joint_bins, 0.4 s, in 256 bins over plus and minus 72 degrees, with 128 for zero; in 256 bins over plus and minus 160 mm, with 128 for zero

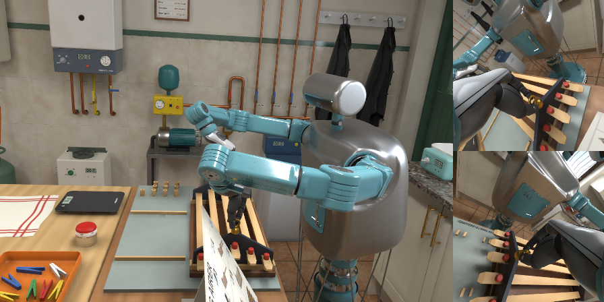R joints 105 22 -77 74 128 -107 -88, 468 -96 1033, 0 0 -100, -87 48 0, 0, tips 16 36 124, 16 56 125, 6 43 74. L joints 118 48 -101 67 137 -105 -100, 501 302 1033, 0 -1 -100, 59 81 -1, 5, tips 15 -33 125, 15 -61 126, 6 -44 74. Torso joints 232. Base. Camera 699 1169 1516, -18 -93 -31, -98 17 6

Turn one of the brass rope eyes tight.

128 128 128 128 128 128 127 8 128 128 128 128 128 128 128 128 127 138 154 123 163 118 175 197 58 128 137 128 128 120 128 128 128 128 129 128 128 128
